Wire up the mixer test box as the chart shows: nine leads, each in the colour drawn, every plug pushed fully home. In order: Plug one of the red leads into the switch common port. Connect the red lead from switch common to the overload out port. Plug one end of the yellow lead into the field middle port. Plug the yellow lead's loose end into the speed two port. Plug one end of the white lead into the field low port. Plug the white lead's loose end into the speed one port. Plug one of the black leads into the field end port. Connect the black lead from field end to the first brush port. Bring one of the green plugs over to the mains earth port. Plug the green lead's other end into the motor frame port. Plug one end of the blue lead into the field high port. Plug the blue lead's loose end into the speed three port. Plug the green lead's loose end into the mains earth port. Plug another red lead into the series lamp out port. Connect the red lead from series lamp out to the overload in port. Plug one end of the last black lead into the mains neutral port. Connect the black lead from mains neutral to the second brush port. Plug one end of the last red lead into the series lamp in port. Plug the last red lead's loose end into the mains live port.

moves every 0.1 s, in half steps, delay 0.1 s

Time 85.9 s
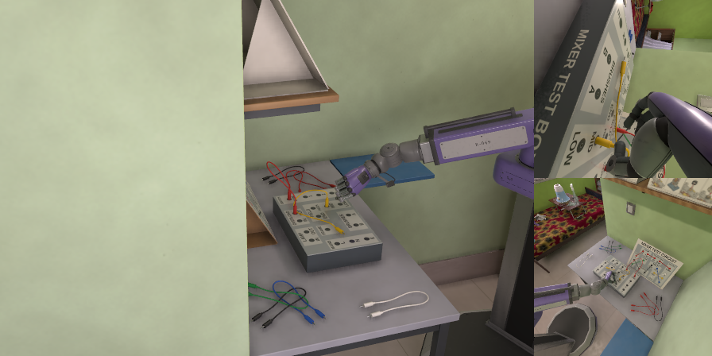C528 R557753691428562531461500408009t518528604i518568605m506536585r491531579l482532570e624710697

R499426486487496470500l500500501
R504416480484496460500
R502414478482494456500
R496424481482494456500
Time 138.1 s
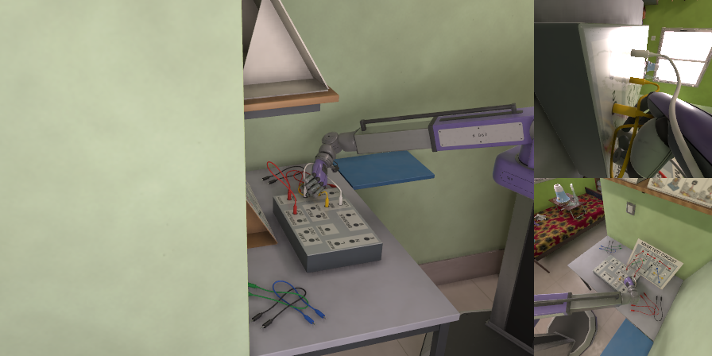C528 R529765711424560477529500404000t516538604i519557603m507532570r492529564l483532556e579725738

hold
R500500500
R500504500
R500510500
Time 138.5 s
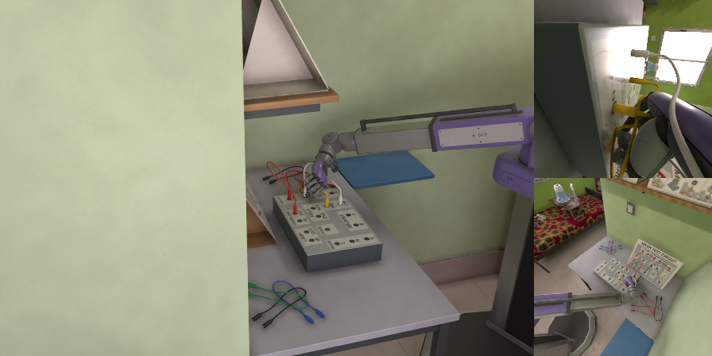C528 R530765711424560477529500404000t516538604i519557603m507532570r492529564l483532556e579725738

R500514500
hold
R498512500
hold
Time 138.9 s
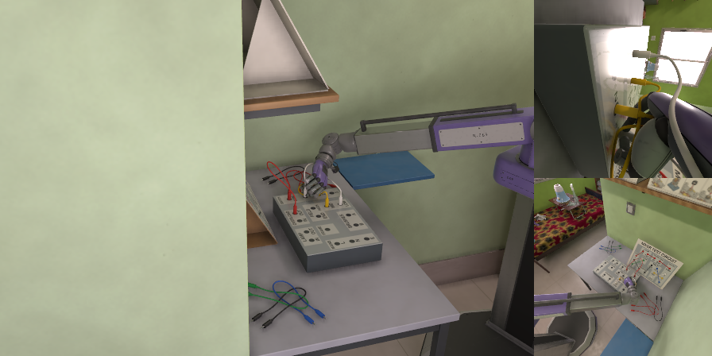C528 R530766711424560477529499404000t514538604i519557604m507532570r492529564l483532556e579726738

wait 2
R498504498t505516490i503485489m500500501r499500500l501500501
R498500498t504506495i501494495m500500505r499500503l501500507
Rt503496500i499506500m499502512r499502510l500500511
R502498500t502493499i498510502m499504515r500501508l500501509
R516486504t501492500i498511503r500501504l500500504
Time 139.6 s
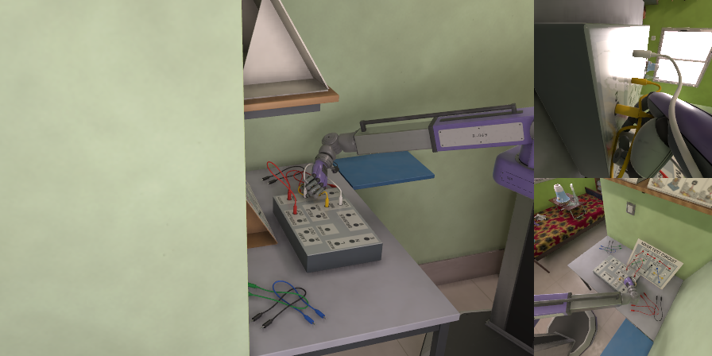C528 R529766711424561477529499404000t517536603i519560603m506533579r492529572l483531564e579726738

R531470509t501491502i498509502r500501504l500500502
R547456513t501496501i499506501l500500502
R551450513r500501503l500501502
R537464508i500501500l500501504
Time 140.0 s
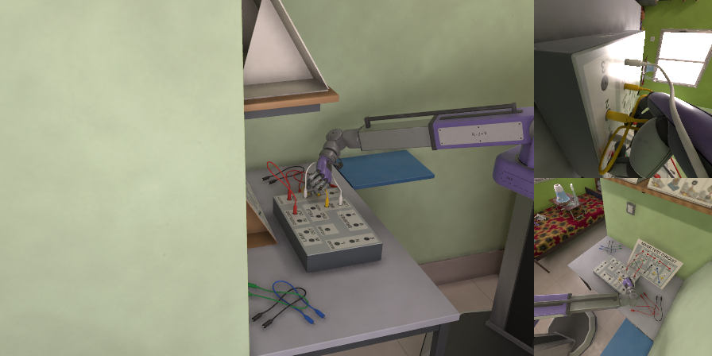C528 R537759713424560477529500404012t518527604i517571606m506537588r492531577l482532567e587719740

Rt500502499i501498499
Rt500505499i501494498m500498496r500500498l501500500
R500500500t499500500i500498500m500500499r499500500l500500501
Rt500499500i500499500
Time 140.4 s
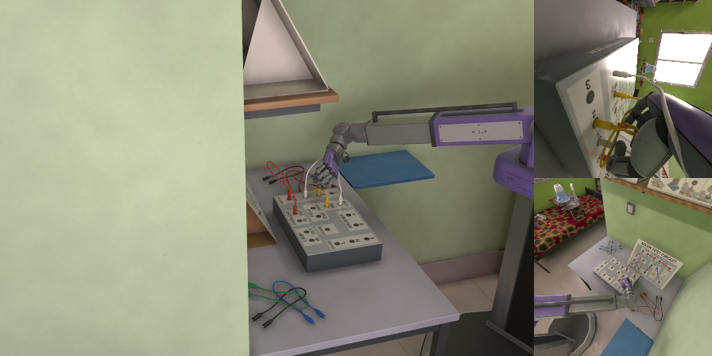C528 R539757714424560477529500404007t518530603i518568605m506536586r492531577l483532569e589718740

R502498500t500502499i500496498m500500499r500499498l500500499
R516486504t501506498i501493497m500498496r501499496l501499496
R535468510l502499496
R541452510t501507498i501493497m500498496r500499496l502500496
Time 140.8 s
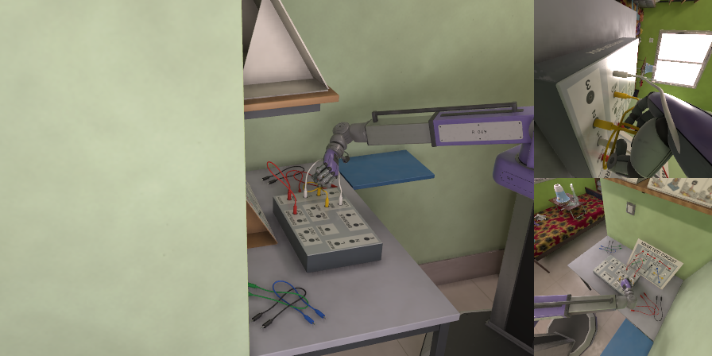C528 R542754715424560477529500404000t518534602i518563603m506535583r492530575l483531566e592715741

R529444507t499497502i499502502m500502503r499501503l499501504
R516454504t499494503i499504503m500501503r499501503l499502504
R508476503t499493503i499505503m500501503
Rt500495502i500501501m500501502r500500501l500501502
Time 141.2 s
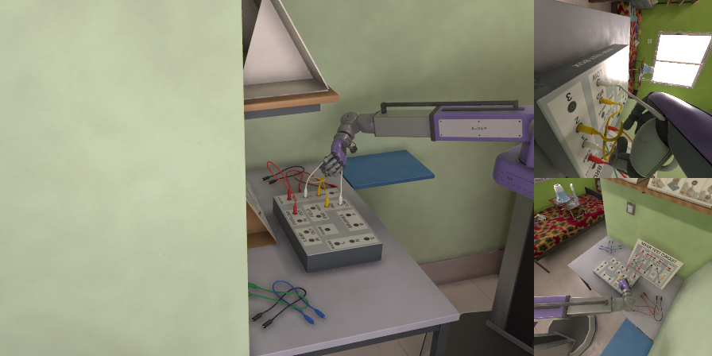C528 R546746715424560477528500404005t517530604i518565605m506535585r491531578l482533569e596708741

hold
R502498500500500500500t500499500i500499499
Rl500500501
Rt500501499
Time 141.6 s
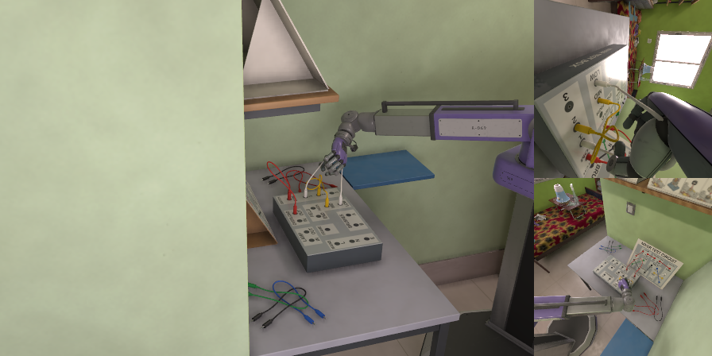C528 R546746715423560478528500404008t518528605i518565605m506536586r491531578l482533570e596708741

R502498500
Rt500501499
R502498496t500498499i500503500
R505496486500500496500
R509496473503502494500
